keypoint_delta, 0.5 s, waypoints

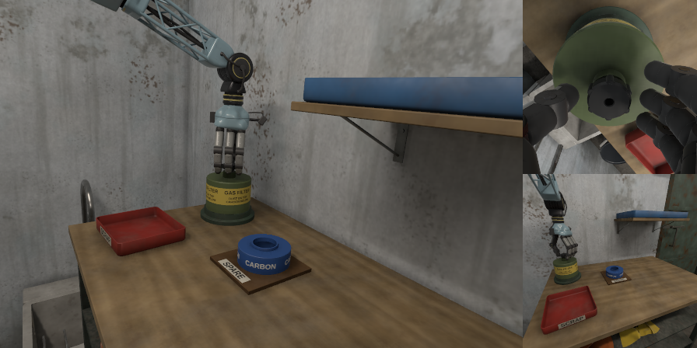R -83 211 965, -1 100 0, 2 0 -100, 62, tips 0 -44 176, 30 42 178, 0 42 178, -30 42 178. Camera 379, 2 24 97, 100 -6 0

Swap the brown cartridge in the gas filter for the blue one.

R500500500500500486500500515t500508500i500492500m500492500r500492500
